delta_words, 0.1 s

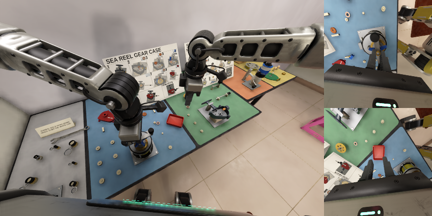R 107 325 317, 0 100 0, -9 0 -100, 28. L -83 355 166, 0 100 0, 7 0 -100, 12. Base. Head 4 50. Camera 1307, 0 77 64, 100 0 0

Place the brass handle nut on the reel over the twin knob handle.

R right 0 L down 1 ccw 4 open 10 B500500500
